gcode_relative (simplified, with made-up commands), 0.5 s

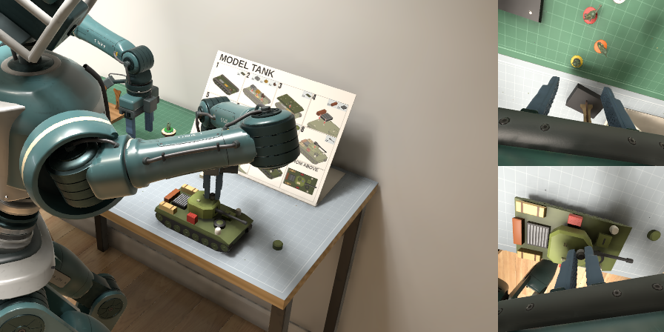R 367 -81 108, 0 -1 -100, 84 -54 0, 13. L 317 258 93, -1 0 -100, 84 54 -1, 64. Base. Camera -118 -1010 888, 44 71 -56, 87 -48 7

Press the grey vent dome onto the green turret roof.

T1 G91 G1 X-0.1 Y0.2 Z-7.1 A0.3 B0.2 C0.0 S8.6
